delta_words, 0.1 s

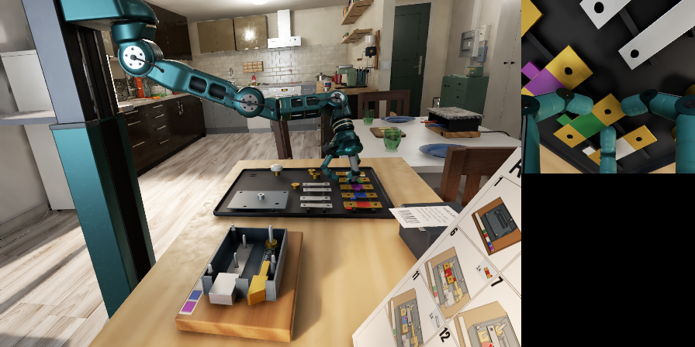R 239 343 868, 0 100 0, -21 0 98, 35, tips 0 -27 136, 21 12 136, -22 13 137. Base. Camera 1154, -2 33 95, 100 7 0

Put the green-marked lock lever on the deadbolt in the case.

R down 2 tipaway 0 close 5t500502499i497498500m504497498
